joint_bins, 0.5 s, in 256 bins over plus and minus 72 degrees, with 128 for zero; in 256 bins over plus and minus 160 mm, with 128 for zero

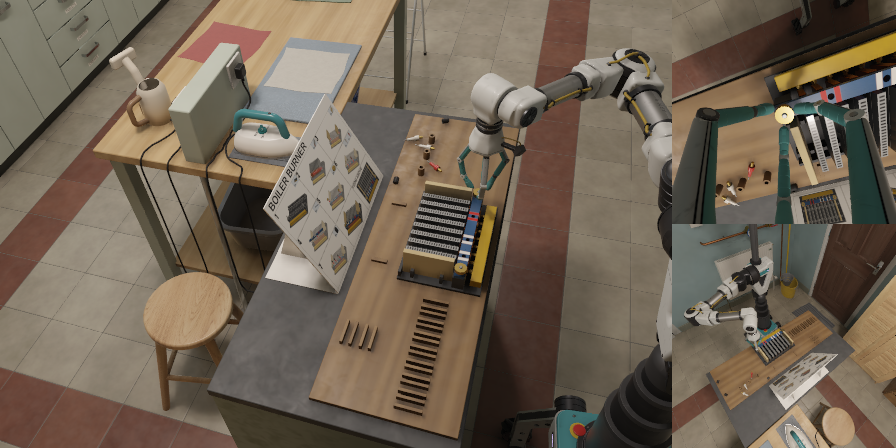R joints 81 84 -66 131 95 -99 14, 427 -394 93, 0 0 -100, 83 56 0, 31, tips 0 -22 199, 19 11 199, -19 11 199. Torso joints 304. Base. Camera 486 730 1202, 19 -64 -74, -98 -20 -7

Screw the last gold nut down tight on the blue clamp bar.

127 128 127 128 127 130 128 48 128 128 128 128 128 128 129 128 128 128 128 128 128
